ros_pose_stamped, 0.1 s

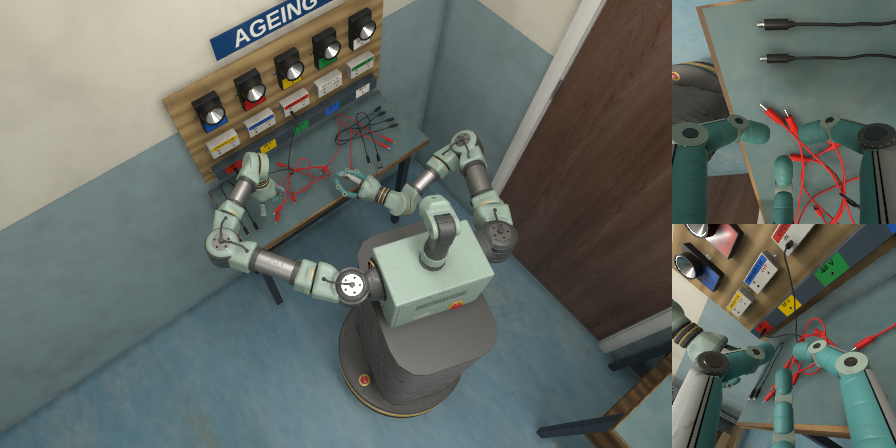R 494 99 934, 73 69 1, 17 -17 -97, 22, tips 0 -19 146, 16 9 146, -17 10 147. L 492 366 892, -1 1 -100, 75 66 0, 30, tips 0 23 133, 20 -11 133, -20 -12 132. Base. Camera -348 336 2298, 44 -11 -89, -31 -95 -3
right_pose: {position: {x: 0.4938, y: 0.0989, z: 0.9339}, orientation: {x: -0.677, y: 0.199, z: -0.358, w: 0.612}}
right_gripper: {position: 0.0219}
right_thumb: {thumb_x: 0.0000, thumb_y: -0.0189, thumb_z: 0.1464}
right_index: {index_x: 0.0163, index_y: 0.0092, index_z: 0.1465}
right_middle: {middle_x: -0.0167, middle_y: 0.0095, middle_z: 0.1469}
left_pose: {position: {x: 0.4919, y: 0.3656, z: 0.8920}, orientation: {x: -0.410, y: -0.912, z: -0.004, w: 0.005}}
left_gripper: {position: 0.0300}
left_thumb: {thumb_x: 0.0000, thumb_y: 0.0232, thumb_z: 0.1330}
left_index: {index_x: 0.0201, index_y: -0.0109, index_z: 0.1326}
left_middle: {middle_x: -0.0196, middle_y: -0.0119, middle_z: 0.1324}
base: {forward: 0.0000, left: 0.0000, turn_left: 0.000}

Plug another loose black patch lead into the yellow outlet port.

right_pose: {position: {x: 0.4907, y: 0.1055, z: 0.9354}, orientation: {x: -0.678, y: 0.196, z: -0.360, w: 0.610}}
right_gripper: {position: 0.0218}
right_thumb: {thumb_x: 0.0000, thumb_y: -0.0186, thumb_z: 0.1465}
right_index: {index_x: 0.0163, index_y: 0.0091, index_z: 0.1464}
right_middle: {middle_x: -0.0163, middle_y: 0.0100, middle_z: 0.1469}
left_pose: {position: {x: 0.4889, y: 0.3723, z: 0.8909}, orientation: {x: -0.410, y: -0.912, z: -0.001, w: 0.002}}
left_gripper: {position: 0.0298}
left_thumb: {thumb_x: 0.0000, thumb_y: 0.0230, thumb_z: 0.1329}
left_index: {index_x: 0.0201, index_y: -0.0108, index_z: 0.1327}
left_middle: {middle_x: -0.0188, middle_y: -0.0110, middle_z: 0.1316}
base: {forward: -0.0108, left: 0.0347, turn_left: 0.001}
